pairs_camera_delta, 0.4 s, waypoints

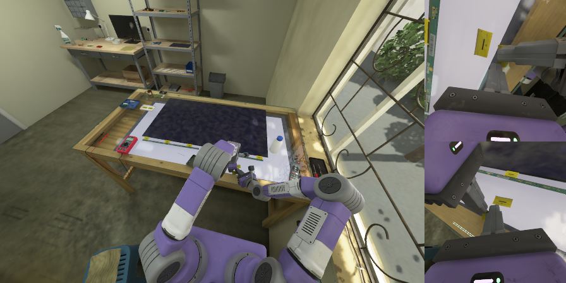R 160 185 882, -35 -28 89, 91 -31 26, 0. L 118 180 893, 6 65 76, 6 76 -65, 0. Camera 808, 0 -65 -76

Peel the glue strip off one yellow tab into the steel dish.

R: position x=+0 y=+1 z=+1 rotation rx=-0.3 ry=+0.0 rz=+0.0 | L: position x=+3 y=-22 z=-17 rotation rx=+0.0 ry=-0.3 rz=+0.3 grip=+3
